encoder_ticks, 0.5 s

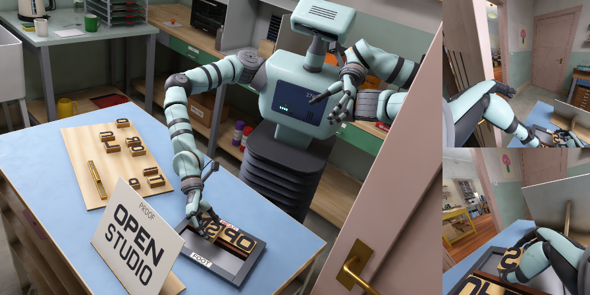R joints 85 44 -92 75 62 -5 102, 656 -27 73, 4 82 -57, 100 -5 0, 30, tips 13 10 104, 14 67 106, 5 38 53. L joints 119 76 -64 130 -143 107 -77, 458 121 412, 52 -51 -69, -76 -64 -10, 81, tips 13 10 103, 18 -89 104, 3 -89 105. Torso joints 238. Base. Camera 1283 205 771, -78 -31 -55, -45 88 15
3011,2551,1002,2898,2754,1990,3208,30,13,10,104,14,67,106,5,38,53,3405,2909,1316,3525,425,3265,1167,81,13,10,103,18,-89,104,3,-89,105,238,0,0,2048

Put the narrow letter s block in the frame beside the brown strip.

3069,2374,906,2705,2819,2047,3212,15,14,24,103,15,52,103,5,37,54,3405,2908,1317,3525,426,3266,1168,81,13,10,103,18,-89,104,3,-89,105,238,0,0,2048
